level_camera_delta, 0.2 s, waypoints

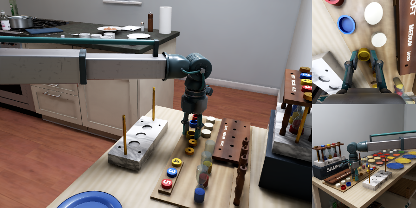R 126 457 743, 0 100 0, 80 0 -60, 32. Base. Camera 488, 1 43 90, 100 -1 0

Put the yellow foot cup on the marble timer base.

R499487500500501500492
